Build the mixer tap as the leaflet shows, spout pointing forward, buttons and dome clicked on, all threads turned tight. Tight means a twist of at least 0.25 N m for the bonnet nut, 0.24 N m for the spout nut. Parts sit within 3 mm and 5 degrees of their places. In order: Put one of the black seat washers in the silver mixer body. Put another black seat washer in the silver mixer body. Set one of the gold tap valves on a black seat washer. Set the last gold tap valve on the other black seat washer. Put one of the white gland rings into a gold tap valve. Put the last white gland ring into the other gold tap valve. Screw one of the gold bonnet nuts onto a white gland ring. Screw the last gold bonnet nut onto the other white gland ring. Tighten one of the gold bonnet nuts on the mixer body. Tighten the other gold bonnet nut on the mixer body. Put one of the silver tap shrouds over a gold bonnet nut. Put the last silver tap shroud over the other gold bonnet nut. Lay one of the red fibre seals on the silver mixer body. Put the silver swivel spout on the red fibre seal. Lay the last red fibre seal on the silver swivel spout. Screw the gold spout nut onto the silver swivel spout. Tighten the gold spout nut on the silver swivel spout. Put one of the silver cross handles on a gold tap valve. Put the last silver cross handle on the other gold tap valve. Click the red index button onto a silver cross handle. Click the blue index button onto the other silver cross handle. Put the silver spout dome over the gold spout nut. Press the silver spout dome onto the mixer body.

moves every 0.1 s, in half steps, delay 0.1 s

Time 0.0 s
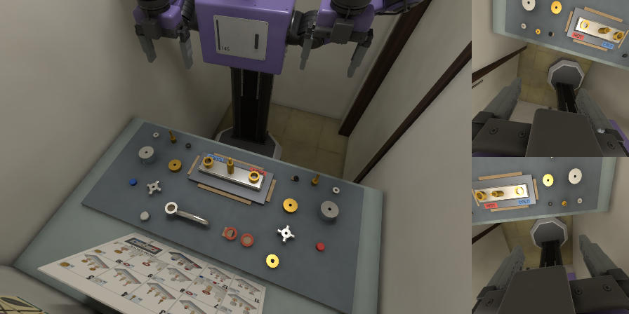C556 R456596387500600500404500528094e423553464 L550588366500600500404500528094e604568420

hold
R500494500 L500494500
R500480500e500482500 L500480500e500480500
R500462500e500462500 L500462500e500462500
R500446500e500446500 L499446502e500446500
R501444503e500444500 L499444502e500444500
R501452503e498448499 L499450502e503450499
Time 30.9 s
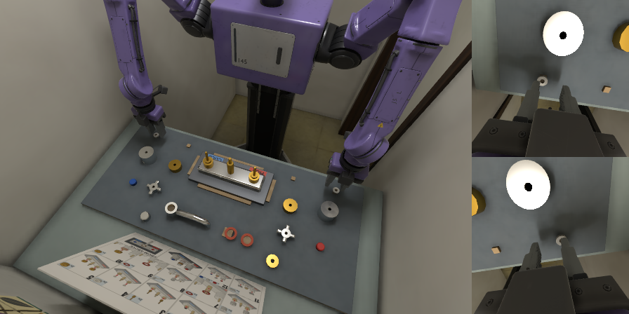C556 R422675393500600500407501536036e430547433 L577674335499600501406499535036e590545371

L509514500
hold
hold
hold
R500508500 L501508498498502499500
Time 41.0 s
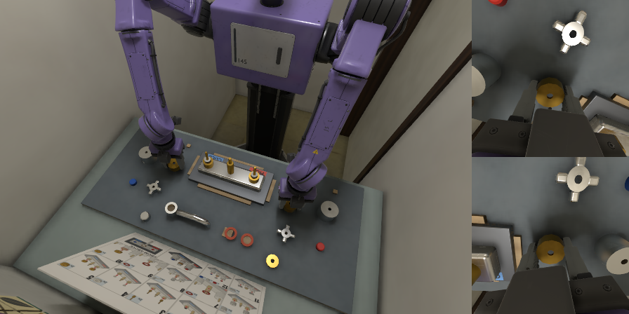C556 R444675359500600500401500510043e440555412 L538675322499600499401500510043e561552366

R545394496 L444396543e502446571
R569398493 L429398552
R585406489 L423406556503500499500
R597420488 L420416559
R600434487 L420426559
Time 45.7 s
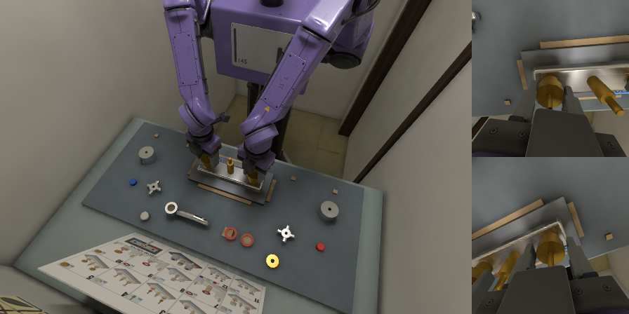C556 R474666355500600500417500556053e465549412 L511666341500600499420500560043e554547376

R500500500500414500500 L503504503501584498500
R499500502500386500500 L503504503501612498500
R500500500500366500500 L503504503501630498500
R500500500500360500500 L504504502501640498500
R501500498500358500500 L504504502501642498500
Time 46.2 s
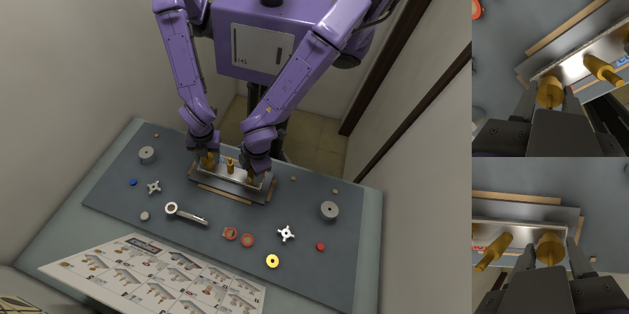C556 R474666355500600500401500489053e454552411 L511666341499600500476500597043e562550368

R500500500500358500500e423530497 L504504502500642500500
R500500500500356500500 L504504502500640500500
R500500500500356500500 L502504501500640500500
R500500500500356500500 L503504499500642500500e552548451
R500500500500358500500 L503504499500642500500
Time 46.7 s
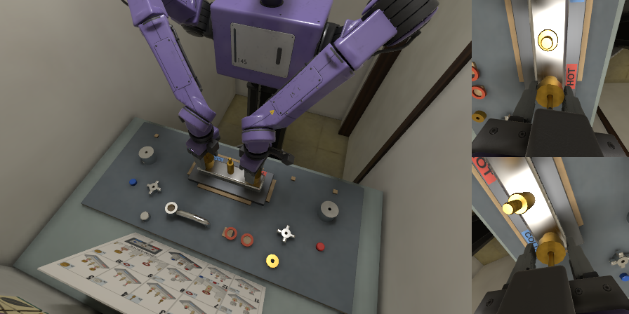C556 R474666355500600500460501409053e438559410 L511666341500600500570500572043e574557358

R501500498498358499500 L503504499500642500500
R501500498498358499500e441550500 L503504499500640500500
R500500500500356500500 L501504498500640500500
R500500500500356500500 L501504498500642500500e537556466
R500500500500356500500 L501504498500642500500
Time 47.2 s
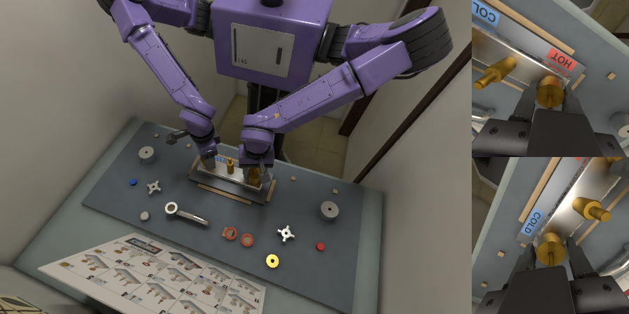C556 R474666355500600500558500419053e427569410 L512666341500600500598500479043e582567351

R500500500500358500500e459554499 L501504498500638500500
R500502500500358500500 L501504498500618500500
R498502499500362500500 L501504498500592500500
R498500499500380500500 L500504500500558500500
R498500499500406500500
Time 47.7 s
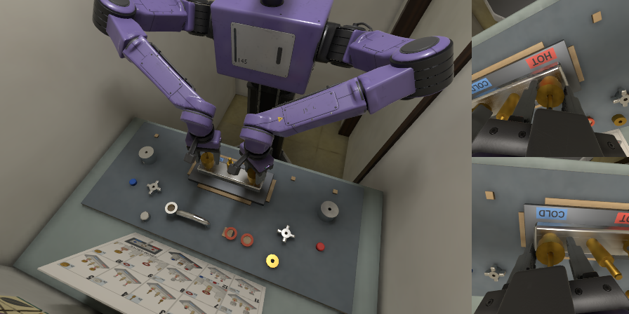C556 R474666355500600500600500508053e420579410 L512666341500600500548500412043e587575347

R500500500500442500500
R500500500500472500483 L498504499500502500510
hold
R500500500501506498500e497506501 L498502499500494500500
R500500500500528500500e499498502 L500500500500474500500
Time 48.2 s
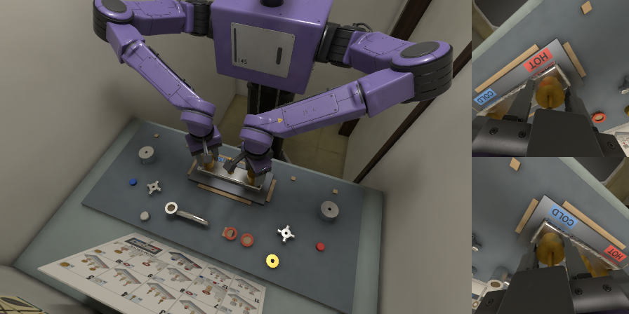C556 R474666355499600500591500541043e418581410 L511666341500600500541500409053e587575347

R500500500500554500493 L500498500500448500500
R500500500500588500500 L500498500500412500500e486472511
R500500500500616500500 L500500500500384500500
R500500500500634500500 L500500500498366499500
R500500500500640500500e532452501 L500500500500360500500e469452526
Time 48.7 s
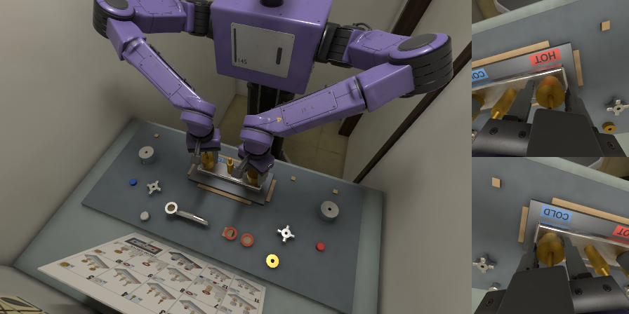C556 R474666355500600500599500489043e422575410 L511666341500600501582500442053e583569349

R500500500500642500500 L500498500500358500500
R500500500500644500500 L500500500500356500500e465454530
R500500500500644500500 L500500500500356500500
R500500500500644500500e548452501 L500500500500356500500
R500500500500644500500 L500500500500356500500
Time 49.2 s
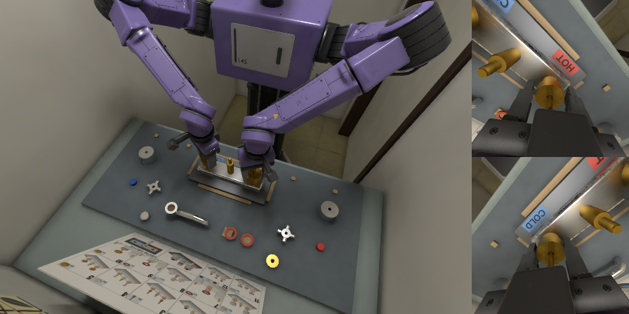C556 R474666355500600500541500409043e431565410 L511667341500600500591500541053e576559356

R500500500500644500500 L501500498501356498500
R500500500500644500500 L500500500501356498500
R500500500499644502500e565460502 L501498498500358500500
R500500500499644502500 L500498500500358500500
R500500500500644500500 L500498500500358500500e449476547
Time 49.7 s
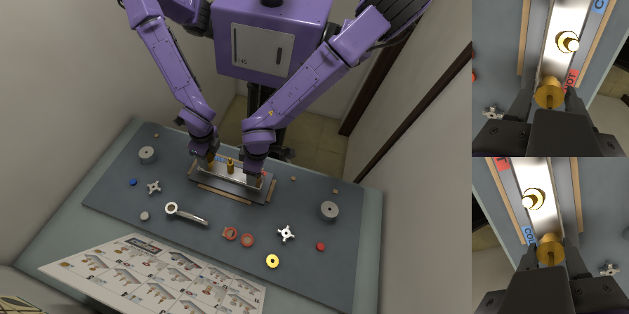C556 R474666355500600500442500419043e443556410 L512666341500600500511500599053e564551366

R499500502502644501500 L500500500500356500500
R499500502502642501500 L500500500500356500500
R499500502502642501500 L500500500500356500500
R499500502502640501500 L500498500500362500500
R500500500502620501500 L500500500500380500500
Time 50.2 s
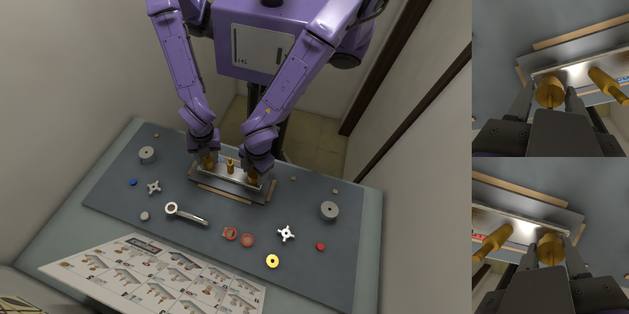C556 R474666355500600500400500509043e459550411 L512666341500600500419500559053e553547377

R500500500500594500500 L500500500500406500500
R500500500500558500500 L500500500500442500500
R500500500500528500510 L500500500500474500483
R500500500500506500500 L500500500500494500500
R500500500500492500500 L502500501500508500500
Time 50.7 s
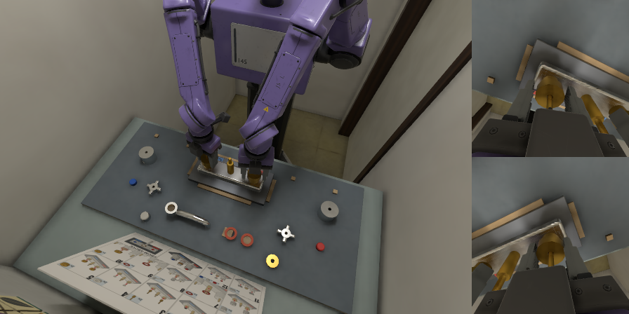C556 R474666355500600500419500559053e466549412 L511666341500600500401500510043e548547381

R500500500500472500500 L500500500500528500500
R502500501500448500500 L500500500500552500500
R502500501500414500500 L500500500500588500493
R500500500500384500500 L502500501500616500500
R500500500500366500500e425516496 L502500501500634500500
